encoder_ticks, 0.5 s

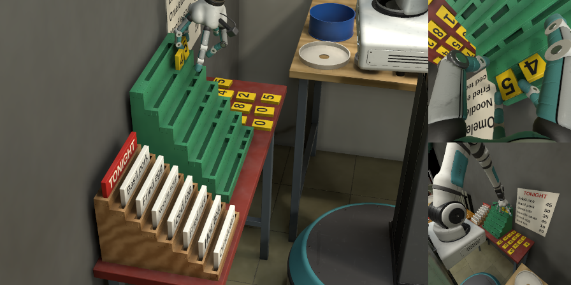R joints -11 22 119 -16 20 30, 590 82 289, 34 -3 -94, 94 -8 34, 66, tips 0 -39 146, 97 -32 140, 27 33 146, -26 33 146, -104 -34 137. Torso joints 780. Base. Camera 287 1773 1191, 12 -81 -58, -99 -14 -1
1921,2302,3403,1867,2277,2392,66,0,-39,146,97,-32,140,27,33,146,-26,33,146,-104,-34,137,780,0,0,2048

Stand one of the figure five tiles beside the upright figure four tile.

1918,2306,3419,1849,2259,2414,63,0,-39,145,97,-32,140,24,32,146,-23,32,145,-105,-34,136,779,0,0,2048
